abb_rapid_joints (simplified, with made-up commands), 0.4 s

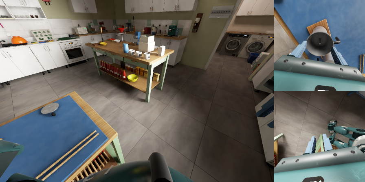R joints 0 134 10 121 -47 76 113, 331 -318 1092, -1 0 -100, -99 -11 1, 25. L joints 75 126 -72 83 -82 96 -106, 104 704 1026, 0 0 -100, -90 -43 -1, 83. Torso joints 371. Base. Head 11 39. Camera 114 16 1310, 77 15 -62, 19 -98 0
T_ROB_R: MoveAbsJ [-0.3,133.6,10.2,121.1,-46.8,76.0,113.1], v10, fine, tool0;
T_ROB_R: g_MoveTo 24.7;
T_ROB_L: MoveAbsJ [74.6,125.6,-71.7,82.5,-81.9,96.4,-105.9], v10, fine, tool0;
T_ROB_L: g_MoveTo 82.9;
Set_torso [370.7];
Set_base [0.0,0.0,0.0];
Set_head [10.8,38.5];

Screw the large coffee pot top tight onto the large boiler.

T_ROB_R: MoveAbsJ [-0.3,133.6,10.2,121.1,-46.9,75.9,113.2], v10, fine, tool0;
T_ROB_L: MoveAbsJ [71.1,126.6,-71.6,82.7,-79.1,93.4,-50.8], v40, fine, tool0;
Set_base [-0.2,0.1,0.0];
